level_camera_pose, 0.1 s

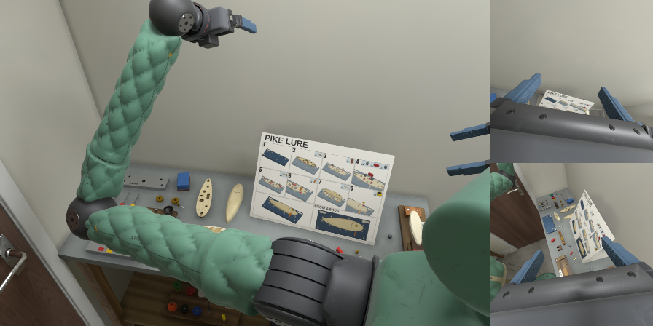R 459 565 636, -73 58 37, 41 -6 91, 110. L -46 378 872, 49 52 70, 87 -36 -34, 110. Base. Camera 1879, -2 68 74, 100 3 0
R615641409427558537541494591110 L489595468549552570587464466110 B500500500

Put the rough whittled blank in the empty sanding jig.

R615641409427557537541494591110 L489594468549552570587464466110 B497500502
